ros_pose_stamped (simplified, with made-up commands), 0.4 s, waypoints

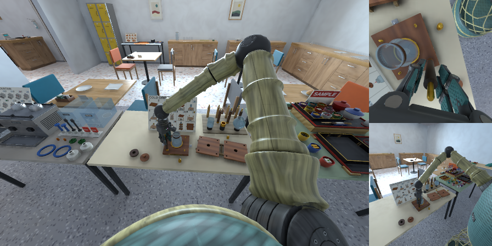R 681 -176 139, -1 1 -100, -36 93 1, 34. Base. Head -27 41. Camera 125 -38 771, 67 -34 -65, -45 -89 0
pose: {position: {x: 0.6814, y: -0.1765, z: 0.1393}, orientation: {x: 0.185, y: -0.983, z: -0.004, w: 0.002}}
gripper: {position: 0.0336}
base: {forward: 0.0000, left: 0.0000, turn_left: 0.000}
head: {pan: -0.468, tilt: 0.714}

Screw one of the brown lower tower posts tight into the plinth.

pose: {position: {x: 0.6818, y: -0.1771, z: 0.1392}, orientation: {x: 0.044, y: -0.999, z: -0.007, w: 0.001}}
gripper: {position: 0.0000}
